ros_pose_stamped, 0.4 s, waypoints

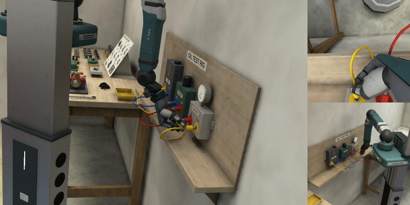R 101 -539 85, -5 -98 -21, 19 20 -96, 0, tips 15 37 124, 16 56 126, 7 45 63. Base. Camera -1061 -933 584, 86 39 -32, 45 -88 13
pose: {position: {x: 0.1006, y: -0.5391, z: 0.0851}, orientation: {x: 0.091, y: 0.773, z: -0.626, w: 0.043}}
gripper: {position: 0.0000}
thumb: {thumb_x: 0.0149, thumb_y: 0.0370, thumb_z: 0.1243}
index: {index_x: 0.0159, index_y: 0.0563, index_z: 0.1259}
middle: {middle_x: 0.0067, middle_y: 0.0452, middle_z: 0.0630}
base: {forward: 0.0000, left: 0.0000, turn_left: 0.000}

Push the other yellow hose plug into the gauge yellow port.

pose: {position: {x: 0.1053, y: -0.5436, z: 0.0857}, orientation: {x: 0.092, y: 0.775, z: -0.623, w: 0.044}}
thumb: {thumb_x: 0.0162, thumb_y: 0.0470, thumb_z: 0.1213}
index: {index_x: 0.0176, index_y: 0.0450, index_z: 0.1220}
middle: {middle_x: 0.0067, middle_y: 0.0453, middle_z: 0.0629}
